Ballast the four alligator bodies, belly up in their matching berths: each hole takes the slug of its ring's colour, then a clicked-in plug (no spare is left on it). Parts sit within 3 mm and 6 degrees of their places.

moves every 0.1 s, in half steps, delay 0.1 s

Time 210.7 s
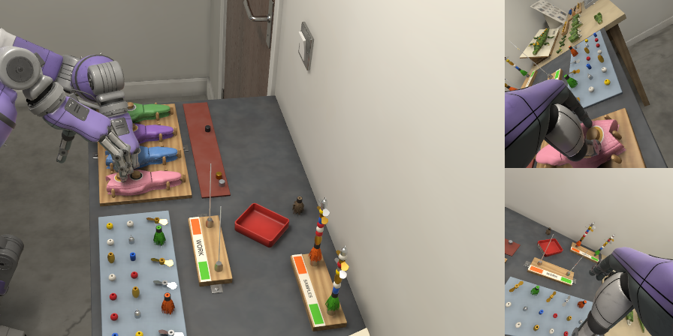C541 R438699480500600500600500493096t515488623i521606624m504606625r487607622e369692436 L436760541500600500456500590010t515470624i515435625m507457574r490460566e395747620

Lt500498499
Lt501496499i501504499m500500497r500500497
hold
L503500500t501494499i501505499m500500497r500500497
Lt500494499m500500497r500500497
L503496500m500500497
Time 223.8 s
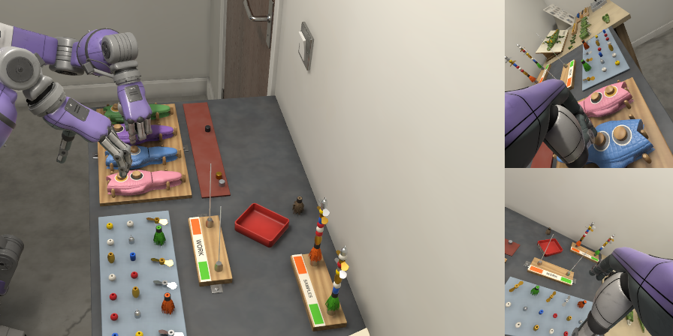C541 R438699479500600500600500493096t515488623i521606624m504606625r487607622e369692436 L441755566503600493456507589000t521455581i517454624m506456575r490460566e387744639

L501522502496500498500i500498501
L502534499
L500542500
L498548501
L498554504
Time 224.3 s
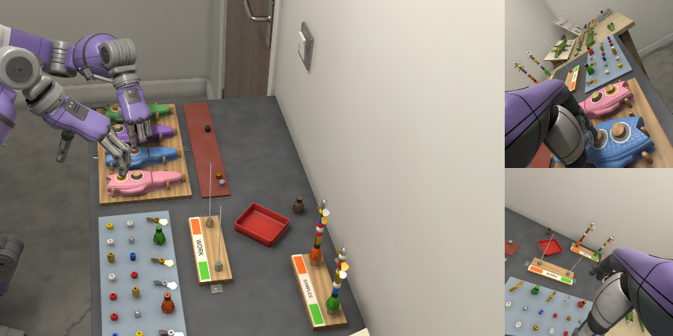C541 R438699479500600500600500493096t515488623i521606624m504606625r487607622e369692436 L441759566508599486456516589000t521456580i518454624m506457575r490460566e382747641

Li499497501
L497534505
L498500504
L494482525i499496501
L487480564i499497501
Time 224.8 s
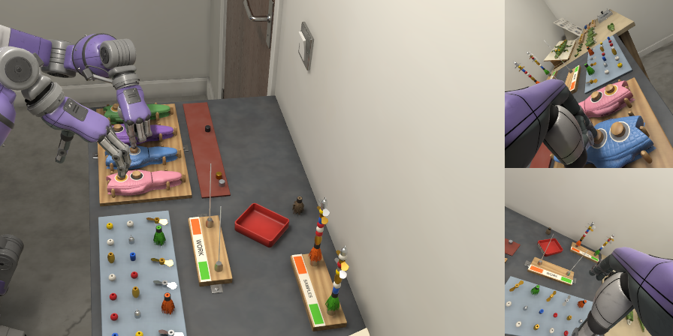C541 R438700479500600500600500493096t515488623i521606624m504606625r487607622e369692436 L441759567506599487456515589000t521456580i517453624m506457575r490460566e382747641

L480486597i500499500
L478492609i500499500
L484498586i500501500
L490510549i500502500
L497524515i500501500
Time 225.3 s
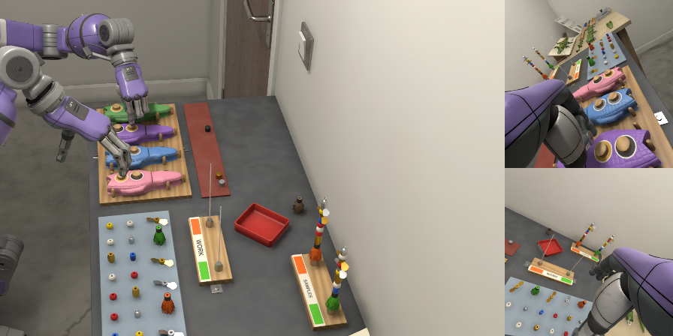C541 R438699480500600500600500493096t515488623i521606624m504606625r487607622e369692436 L437756588506599487456514589000t521456580i517452625m506457575r490460566e372742655

L500534503
L500540500
L498546501i500498501
L498552501
L500554503
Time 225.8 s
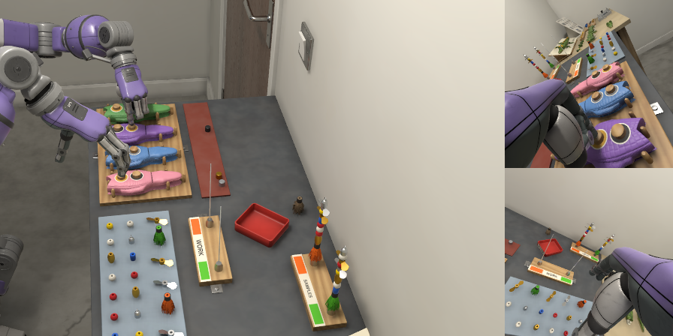C541 R437699479500600500600500493096t515488623i521606624m504606625r487607622e369692436 L437759589508599486456516588000t521456580i518455623m506457575r490460566e368742657

L498534504
L498500504
L483482498i499496501
L454478490i499496501
L444486490i499498501
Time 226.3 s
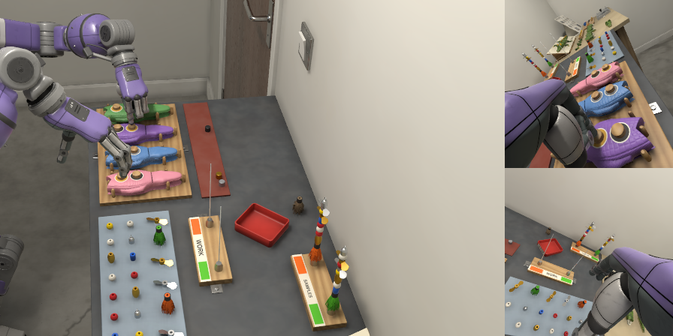C541 R439700480500600500600500493096t515488623i521606624m504606625r487607622e369692436 L436758590506599487456514589000t521456580i518453624m506457575r490460566e369742657

L463504496
L486522498i500499500
L497536500
L500540500
L498548501i500500501
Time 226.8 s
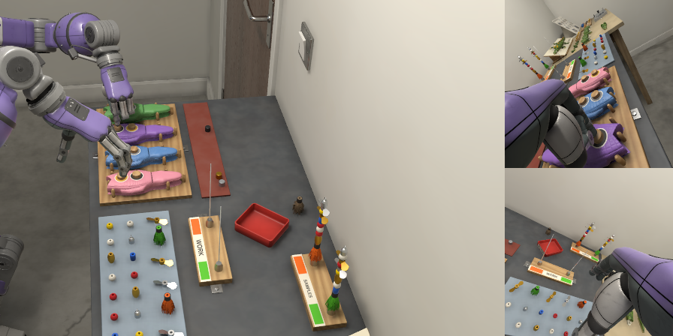C541 R438699480500600500600500493096t515488623i521606624m504606625r487607622e369692436 L428758588507599487456515589000t521456580i517453624m506457575r490460566e363741660

L500554503
L498554504i500499501
L504502502500500500500i499497501
hold
Li499495502
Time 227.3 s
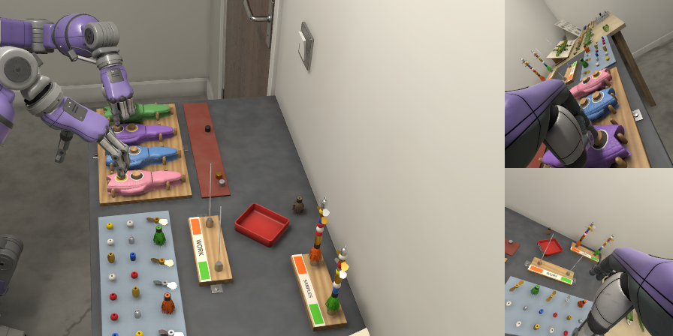C541 R438700479500600500600500493096t515488623i521606624m504606625r487607622e369692436 L428759588508599486456516588000t521456580i518455624m506457575r490460566e363742660

Li500498501
Li499497501
L502496499
L500480500i500498501
L500472500
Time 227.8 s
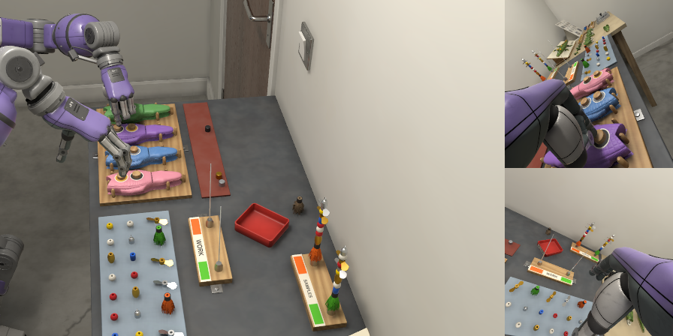C541 R438699480500600500600500493096t515488623i521606624m504606625r487607622e369692436 L429758588509599485456517588000t521456580i517452624m506457575r490460566e363742660

Li500501500
hold
hold
L492502542501514502500
L481506583502530503500
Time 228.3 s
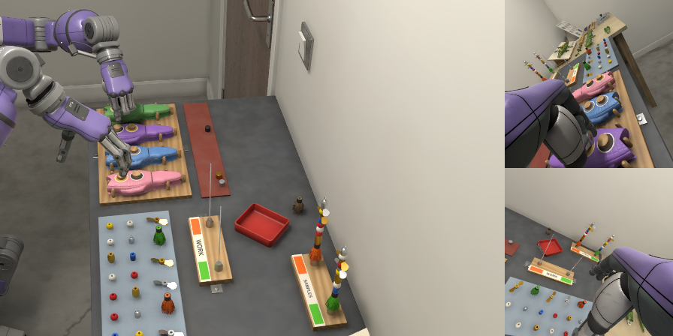C541 R438699480500600500600500493096t515488623i521606624m504606625r487607622e369692436 L429755588509599485456517588000t521456580i517453624m506457575r490460566e364740660

L476508608505538503500
L477508600504536502500
L486512567502522503500
L493518531
L497530510501502502500
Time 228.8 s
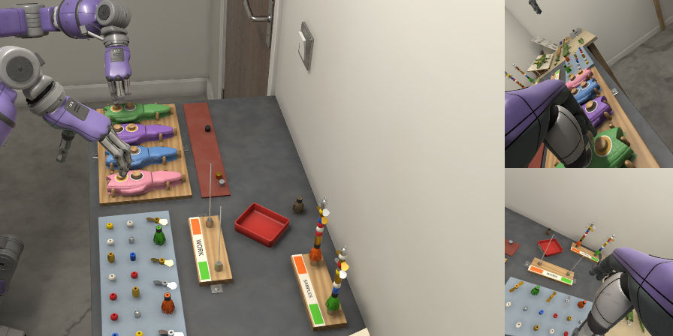C541 R438699480500600500600500493096t515488623i521606624m504606625r487607622e369692436 L424757609503599486480514597000t521456580i517453624m506457575r490460566e356733667

L500538503
L500548503
L499560506
L499562506
L505504503500500500500i499496501
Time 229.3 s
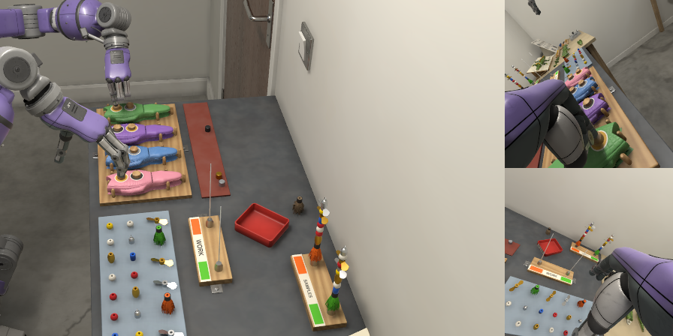C541 R437699479500600500600500493096t515488623i521606624m504606625r487607622e369692436 L424759610505599484481516597000t521456580i518455623m506457575r490460566e355734667

Li499495502
Li500498501
Li500498501
Li500499500
L500504500
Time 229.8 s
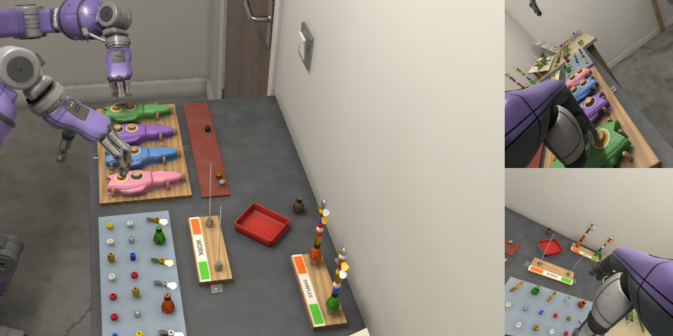C541 R438699480500600500600500493096t515488623i521606624m504606625r487607622e369692436 L424758610505599484481517597000t521456580i517453624m506457575r490460566e355734667

L500502500
L500500500
L500496500
L500482500
L500472500i500502500
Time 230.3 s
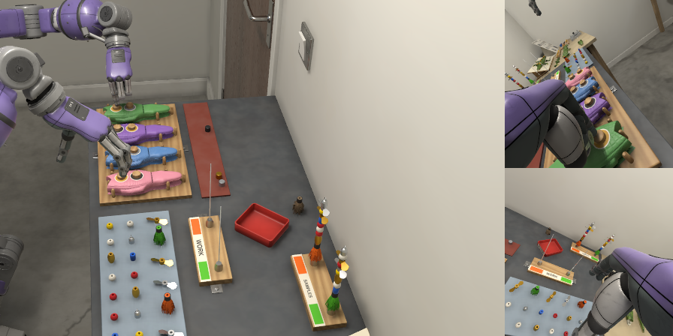C541 R438699480500600500600500493096t515488623i521606624m504606625r487607622e369692436 L424758610504599484481516597000t521456580i517452624m506457575r490460566e355734667

L500478500i500503499
Li500501500
Li500499501
hold
L508502501
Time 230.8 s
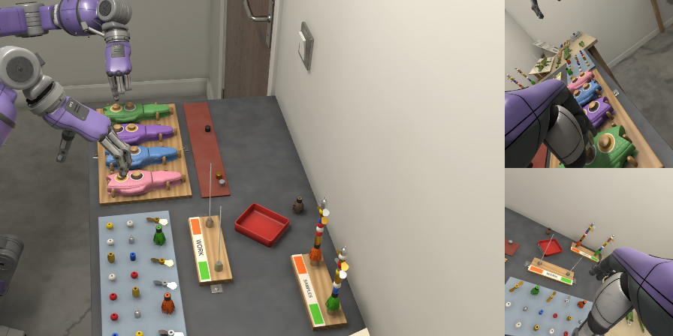C541 R438699480500600500600500493096t515488623i521606624m504606625r487607622e369692436 L424754610505599484481516597000t521456580i517453624m506457575r490460566e356733667

L532508508502500503500
L548514513504500505500
L540518512
L518522506
L505532503
